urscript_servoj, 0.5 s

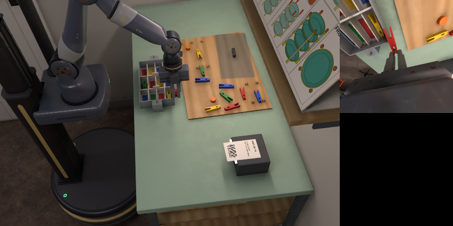R joints 10 32 95 -18 51 93, 471 -126 928, 0 -24 -97, 100 -4 1, 10. Torso joints 494. Base. Camera 458 -1029 1922, -1 63 -77, 99 -8 -8
servoj([0.1757, 0.5595, 1.6632, -0.3068, 0.8987, 1.6230])
rq_move(232)
set_torso([0.494])
set_base([0.000, 0.000, 0.0000])

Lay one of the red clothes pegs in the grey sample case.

servoj([-0.0196, 0.4320, 1.9054, -0.5662, 0.8939, 1.9777])
rq_move(234)
set_base([0.000, 0.000, -0.0002])
